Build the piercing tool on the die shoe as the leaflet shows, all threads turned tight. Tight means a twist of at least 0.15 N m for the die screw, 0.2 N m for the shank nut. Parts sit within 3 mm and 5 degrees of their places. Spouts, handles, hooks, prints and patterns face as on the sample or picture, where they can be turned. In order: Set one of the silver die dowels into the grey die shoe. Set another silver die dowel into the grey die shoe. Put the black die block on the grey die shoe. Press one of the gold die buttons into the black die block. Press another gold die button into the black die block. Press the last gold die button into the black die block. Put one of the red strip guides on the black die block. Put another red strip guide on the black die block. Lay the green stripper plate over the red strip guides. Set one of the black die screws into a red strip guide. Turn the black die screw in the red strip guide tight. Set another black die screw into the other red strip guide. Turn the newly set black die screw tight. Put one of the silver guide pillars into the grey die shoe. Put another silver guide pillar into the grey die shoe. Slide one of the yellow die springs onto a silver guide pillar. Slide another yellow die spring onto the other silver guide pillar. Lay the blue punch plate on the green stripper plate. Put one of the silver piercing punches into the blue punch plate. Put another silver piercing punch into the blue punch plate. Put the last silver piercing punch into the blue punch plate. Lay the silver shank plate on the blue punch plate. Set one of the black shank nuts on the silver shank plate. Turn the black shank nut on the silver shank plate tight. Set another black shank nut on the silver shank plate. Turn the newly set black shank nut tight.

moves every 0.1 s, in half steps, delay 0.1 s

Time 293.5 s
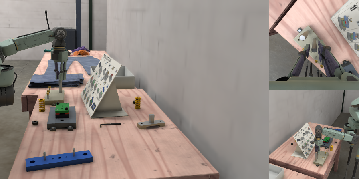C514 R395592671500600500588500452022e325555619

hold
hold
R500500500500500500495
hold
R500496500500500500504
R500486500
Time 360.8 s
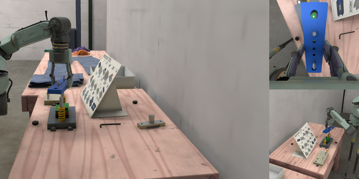C514 R421576567500600499600500500056e340548591

R493502541502476501500e480496490
R497512525502484501500e490502497
R499514509e492508501
R500508500e496506502
R500500497e497502500
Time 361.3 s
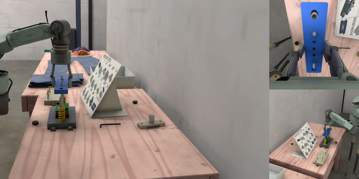C514 R419580578500600500598500520056e334547588

R501494498e499500502
R500492500e498496499
Re498498499
hold
hold
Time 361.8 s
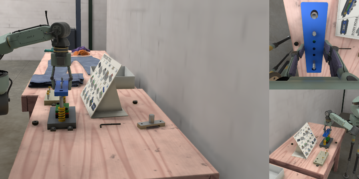C514 R419581578500600500598500520056e334548589

hold
hold
R498488499
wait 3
R498492499
R498496499
R498500499
R500502500
R500502500
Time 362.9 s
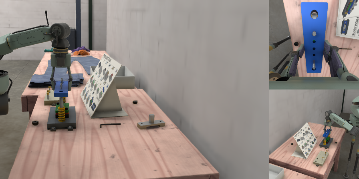C514 R419582578500600500598500520056e334548589

R498500499
R498500499
R498500499
R498500499e497502500
R498500499e497502500
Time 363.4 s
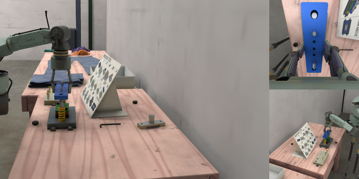C514 R419585578500600500598500520056e333550589

R500502500e496500499
R500502500e496500499
R498500499e496500499
R498500499e497502500
R500500500e496504502
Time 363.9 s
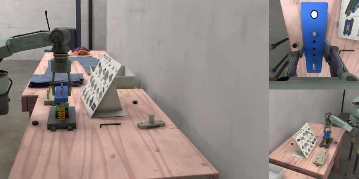C514 R419588578500600500598500520056e333551589

R500500500e496504502
R498500499e497502500
R498500499e496500499
R498500499e496500499
R500500500e497500500
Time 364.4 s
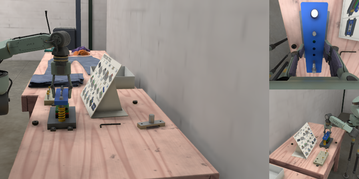C514 R419591578500600500598500520056e332553590

R500502500e496504502
R500502500e496504502
R498500499e497502500
R498500499e497502500
R498500499e497502500
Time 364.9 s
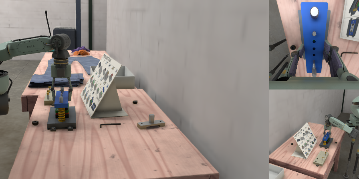C514 R419594578500600500598500520056e332554590

R500500500e499502502
R500502500e497500500
R500506500e497502500
R500490500
hold
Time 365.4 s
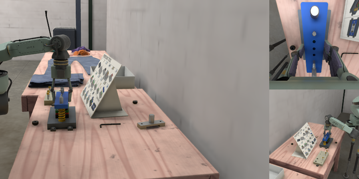C514 R419595578500600500598500520056e332555590

hold
hold
hold
hold
R498500499500500500510
hold
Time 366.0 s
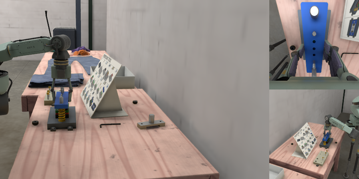C514 R419595578500600500598500520056e332555591

hold
hold
R500500500
R500492500
R500478500500500500460
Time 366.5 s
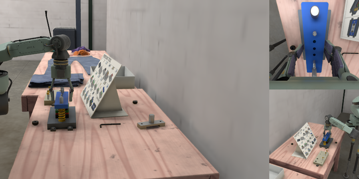C514 R419595578500600500598500520066e332555591

R498458503
R496440509e501474491
R489440526e495478489
R481450543e488486489
R471470568e472480477
